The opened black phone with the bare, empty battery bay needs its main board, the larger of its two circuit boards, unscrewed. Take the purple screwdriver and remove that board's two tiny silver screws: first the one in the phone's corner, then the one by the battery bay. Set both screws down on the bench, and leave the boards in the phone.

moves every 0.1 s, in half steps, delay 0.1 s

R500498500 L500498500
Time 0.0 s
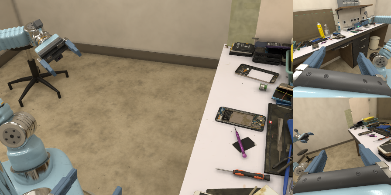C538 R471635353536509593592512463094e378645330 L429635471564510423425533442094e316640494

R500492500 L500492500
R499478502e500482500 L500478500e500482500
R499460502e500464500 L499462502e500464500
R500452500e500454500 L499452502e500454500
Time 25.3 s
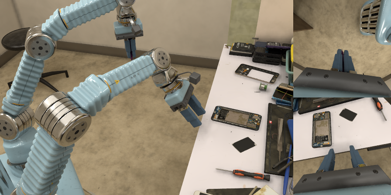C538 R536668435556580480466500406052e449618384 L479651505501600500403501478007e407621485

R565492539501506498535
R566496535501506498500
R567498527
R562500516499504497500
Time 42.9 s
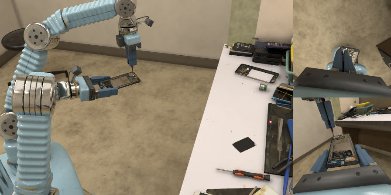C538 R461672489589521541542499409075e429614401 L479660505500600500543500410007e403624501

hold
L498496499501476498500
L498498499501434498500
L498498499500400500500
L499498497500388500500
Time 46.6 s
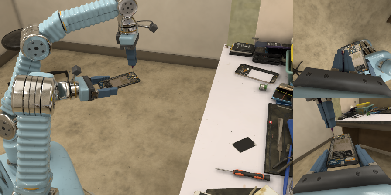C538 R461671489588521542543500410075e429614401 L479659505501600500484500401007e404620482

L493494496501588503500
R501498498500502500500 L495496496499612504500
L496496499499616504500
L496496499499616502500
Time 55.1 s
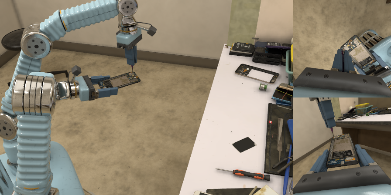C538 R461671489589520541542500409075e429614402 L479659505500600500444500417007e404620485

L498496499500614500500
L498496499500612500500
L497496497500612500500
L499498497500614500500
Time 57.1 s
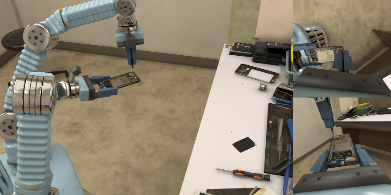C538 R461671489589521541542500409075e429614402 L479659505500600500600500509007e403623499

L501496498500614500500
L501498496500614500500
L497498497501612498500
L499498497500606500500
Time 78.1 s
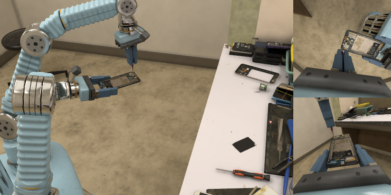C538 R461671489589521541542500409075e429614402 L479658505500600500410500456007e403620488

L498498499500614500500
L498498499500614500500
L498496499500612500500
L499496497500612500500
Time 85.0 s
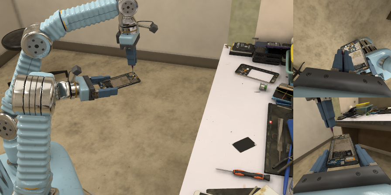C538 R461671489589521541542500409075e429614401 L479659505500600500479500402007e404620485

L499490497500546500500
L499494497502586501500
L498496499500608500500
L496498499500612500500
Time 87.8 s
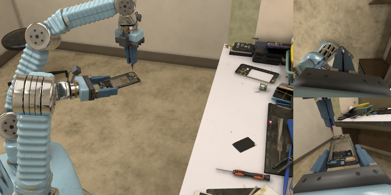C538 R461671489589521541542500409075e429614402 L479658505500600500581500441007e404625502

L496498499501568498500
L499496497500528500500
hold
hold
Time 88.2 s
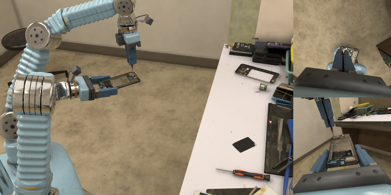C538 R461671489589521541542500409075e429614402 L479658505500600500541500409007e403626504

hold
L497494497
L497494495
L496492486
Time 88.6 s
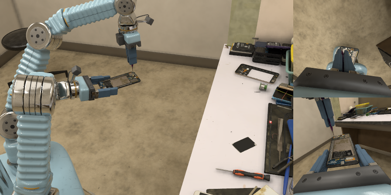C538 R461671489589521541542500409075e429614402 L479658505500600500541500409007e404626504

L494494475
L489496463
L487498456
L489500458
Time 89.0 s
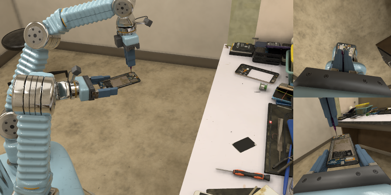C538 R461671489589521541542500409075e429614402 L478658500500600500541500409007e402625502

L491500465
L495500477
L498500487
hold
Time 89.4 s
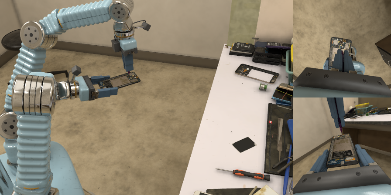C538 R461671489589521541542500409075e429614402 L477658494500600500541500409007e401623501

hold
hold
L498502499
L498504499
L498502499
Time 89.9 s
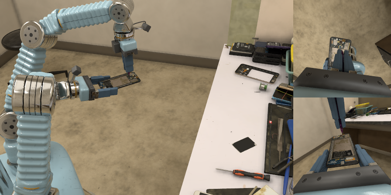C538 R461671489589521541542500409075e429614402 L477659494500600500541500409007e400623501

hold
hold
L499498497500478500500
L498498499500436500500
L498498499500402500500
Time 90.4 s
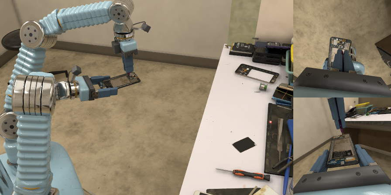C538 R461671489589521541542500409075e429614401 L477659494500600500546500411007e400623501

L498498499500390500500
L498498499500390500500
L498498499500390500500
L498498499500390500500
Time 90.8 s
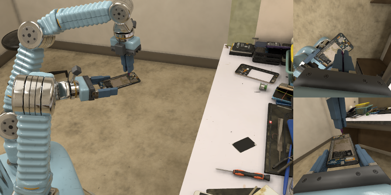C538 R461671489589521541542500409075e429614401 L476659494500600500593500465007e399622499

L499498497502390501500
L498498499500388500500
L499498497500388500500
L499498497500390500500
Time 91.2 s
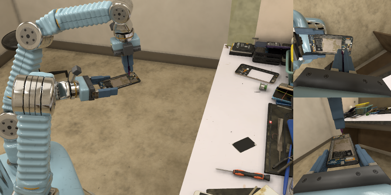C538 R461671489589521541542500409075e429614401 L476659494500600500591500541007e399620496

L499498497500390500500
L499498497500388500500
L499498497500388500500
L499498497500388500500
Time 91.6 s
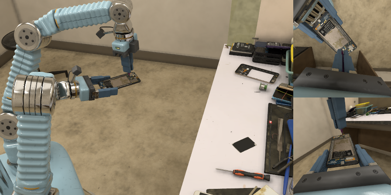C538 R461671489589521541542500409075e429614401 L476659494500600500535500594007e398619494

L498498499500390500500
L500498500500390500500
L501498498500388500500
L499498496503388499500
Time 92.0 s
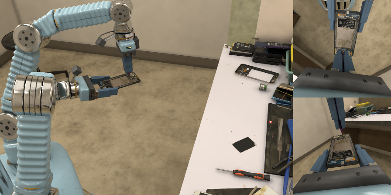C538 R461671489589521541542500409075e429614401 L476659494500600500459500591007e398619492

L499498497503390499500
L498498499500390500500
L500498500498388499500
L501496498500390500500
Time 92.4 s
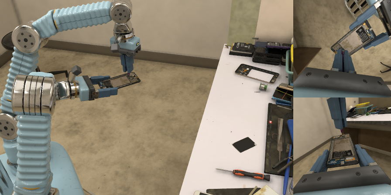C538 R461671489589521541542500409075e429614401 L476659494500600500406500534007e398618489

L501498498502388501500
L501498498502390501500
L499498497501388498500
L498498499501388498500
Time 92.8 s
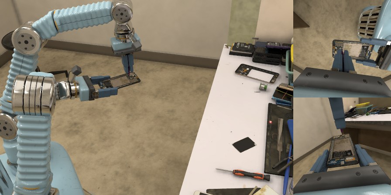C538 R461671489589521541542500409075e429614401 L476659493499600500409499458007e399618486

L498498499500390500500
L500498500500414500500
L501498498502456501500
L499498497502486501500
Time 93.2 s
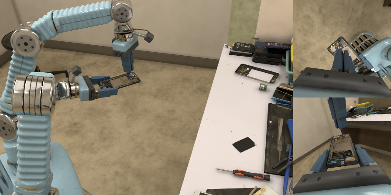C538 R461671489589521541542500409075e429614401 L477659493500600500461500408007e399617483

L498498499500498500500
hold
L498496499500500500500
L499494497
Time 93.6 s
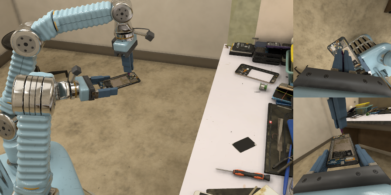C538 R461671489589521541542500409075e429614401 L476659494500600500467500406007e399617483

L499492497500508500500
L499492497500546500500
L498494499500586500500
L498496499500608500500
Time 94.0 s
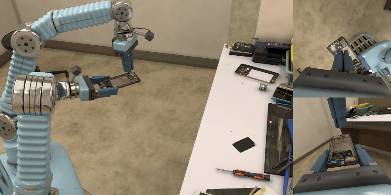C538 R461671489589520541542500409075e429614402 L476659493500600500456500410007e399617483

L498498499500614500500
L499498497500616500500
L498496499500614500500
L496496499500614500500
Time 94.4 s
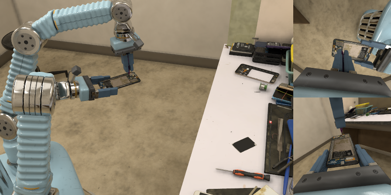C538 R461671489589521541542500409075e429614402 L476659493500600500405500467007e399618486

L496498499500612500500
L499498497500614500500
L498496499500614500500
L498496499500614500500
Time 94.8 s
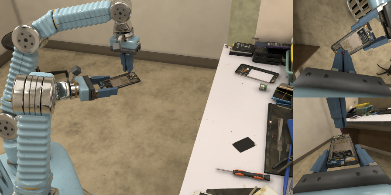C538 R461671489589521541542500409075e429614402 L476659493500600500411500546007e398618489

L497496501500612500500
L498498499500614500500
L500496500500616500500
L500496500500614500500
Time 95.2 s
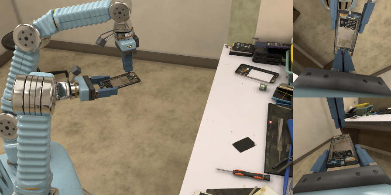C538 R461671489589521541542500409075e429614402 L476659494500600500472500596007e398619492

L500498500500614500500
L500498500500614500500
L501498498500614500500
L499496497501614498500
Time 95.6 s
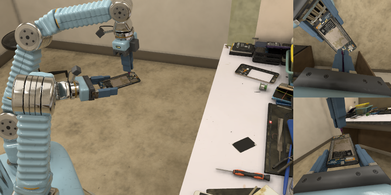C538 R461671489589521541542500409075e429614402 L476659494500600500550500587007e399620495

L499496497501614498500
L499496497500612500500
L501498498502614501500
L501498498500614500500
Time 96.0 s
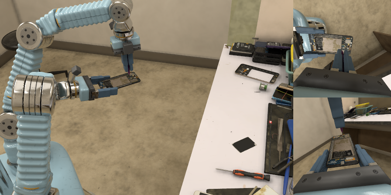C538 R461671489589521541542500409075e429614402 L476658494500600500597500524007e399621497

L501498498500614500500
L501498498500614500500
L498496499501614498500
L499496497500612500500
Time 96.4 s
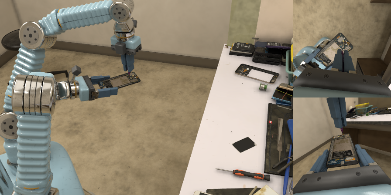C538 R461671489589521541542500409075e429614402 L477659494500600500584500446007e400622500

L499496497500606500500
L499498497500568500500
L499498497500528500500
hold
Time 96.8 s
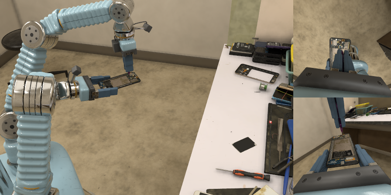C538 R461671489589521541542500409075e429614402 L477659494500600500531500405007e401623502

L499496497500500500500
L498496499
L498498499
L500502500
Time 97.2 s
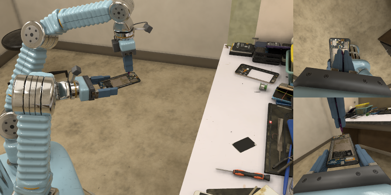C538 R461671489589521541542500409075e429614402 L477658494500600500528500404007e401623502

hold
L499500497
L499498497
hold
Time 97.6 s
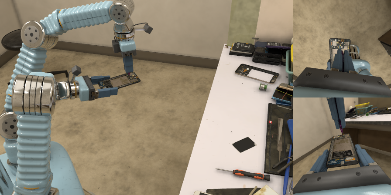C538 R461671489589521541542500409075e429614402 L477659494500600500529500404007e401623502

hold
L498498499500476500500
L498498499500434500500
L498498499500400500500
L498498499500390500500
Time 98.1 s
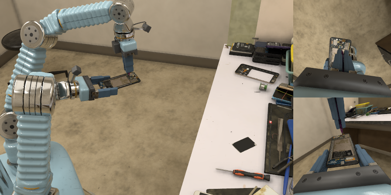C538 R461671489589521541542500409075e429614402 L477659494500600500548500412007e400623501

L498498499500386500500
L499498497502386501500
L499498497502386501500
L498498499500386500500
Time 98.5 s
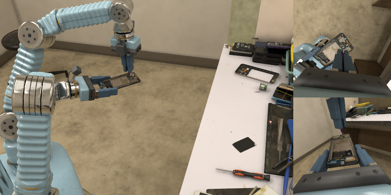C538 R461671489589521541542500409075e429614401 L476659494500600500596500472007e400622499

L498498499500386500500
L498498499500386500500
L499496497500386500500
L499496497500386500500
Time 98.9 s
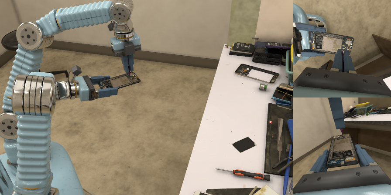C538 R461671489589521541542500409075e429614401 L476659494500600500587500550007e399621496

L499498497500386500500
L498498499500386500500
L498498499500386500500
L499498497502386501500
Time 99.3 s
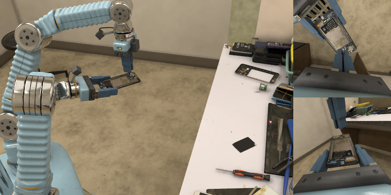C538 R461671489589521541542500409075e429614402 L476659494500600500524500597007e399620494

L499498496502386501500
L497498497501388498500
L499498497501386498500
L498498499500386500500
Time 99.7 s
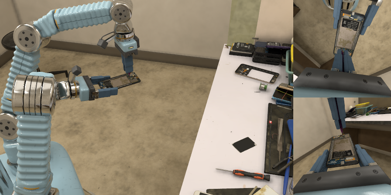C538 R461671489589521541542500409075e429614401 L476659494500600500447500585007e398619491

L501498498500386500500
L501498498500386500500
L501498498500386500500
L500500500500386500500
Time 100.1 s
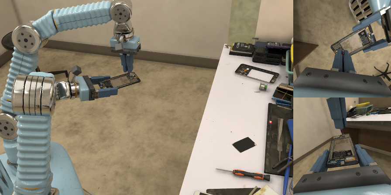C538 R461671489589521541542500409075e429614401 L476659493500600500402500519007e398618488

L501498498502386501500
L501498498502386501500
L499498497503386499500
L498498499501386498500
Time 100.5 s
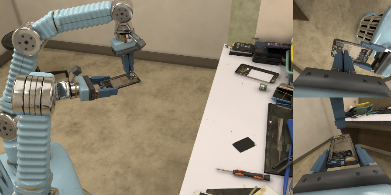C538 R461671489589521541542500409075e429614401 L477659493499600500418499443007e399618485

L498498499500412500500
L498498499500454500500
L498498499500486500500
L498498499
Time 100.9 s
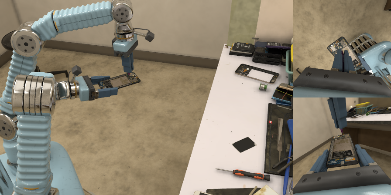C538 R461671489589521541542500409075e429614401 L477659493500600500465500406007e399617483

hold
L499496497
L498494499
L498492499500508500500
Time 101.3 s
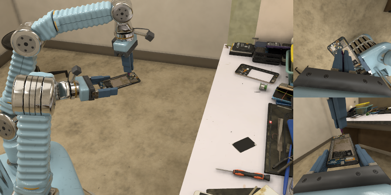C538 R461671489589521541542500409075e429614401 L477659493500600500466500406007e399617483

L500494500500544500500
L501496498500586500500
L499496497500608500500
L497496497501612498500
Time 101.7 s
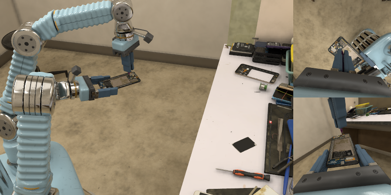C538 R461671489589520541542500409075e429614402 L477659494500600500440500420007e399618484

L497496497500614500500
L498498499500614500500
L498498499500614500500
L498498499500614500500
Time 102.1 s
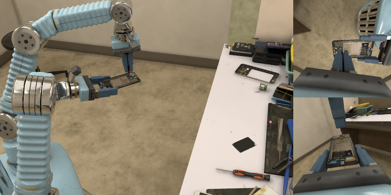C538 R461671489589521541542500409075e429614402 L476659493500600500401500488007e399618487

L498496499500614500500
L498496499500614500500
L498496499500614500500
L498498499500614500500
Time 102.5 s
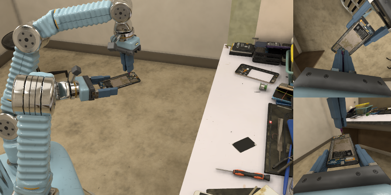C538 R461671489589521541542500409075e429614402 L476659494500600500422500563007e399619490

L498498499500614500500
L498496499500614500500
L500496500500614500500
L500496500500614500500
